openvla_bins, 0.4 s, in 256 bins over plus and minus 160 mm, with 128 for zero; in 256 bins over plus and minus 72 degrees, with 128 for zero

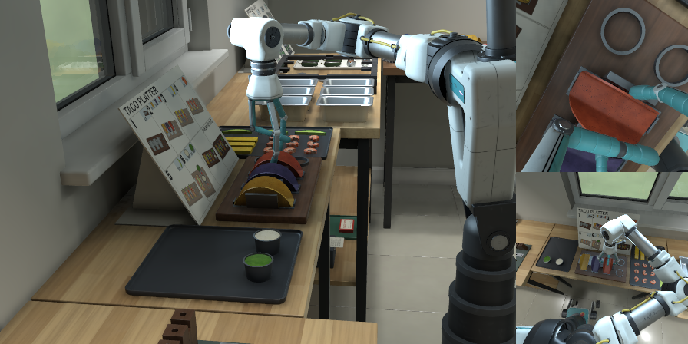R 22 -42 1607, 4 93 36, 98 2 -17, 79, tips 0 53 154, 37 21 200, -37 21 200. Camera 614, -4 -93 -36

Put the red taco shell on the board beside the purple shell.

128 128 128 128 128 128 123 128 128 128 136 130 128 120 131 128
